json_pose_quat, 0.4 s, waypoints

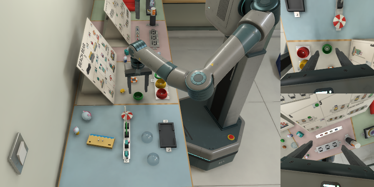R 352 -439 186, 0 1 -100, -75 -66 -1, 128. L 580 85 64, 0 0 -100, 98 -21 0, 72. Base. Camera 928 1011 1061, -25 -65 -72, -93 36 1
{"right": {"position": [0.352, -0.439, 0.186], "rotation": [0.003, -0.912, 0.410, 0.000], "gripper": 0.128}, "left": {"position": [0.580, 0.085, 0.064], "rotation": [0.000, -0.778, -0.629, 0.001], "gripper": 0.072}, "base": [0.000, 0.000, 0.000]}

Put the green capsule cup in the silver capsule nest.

{"right": {"position": [0.352, -0.438, 0.186]}, "left": {"position": [0.579, 0.086, 0.023]}}
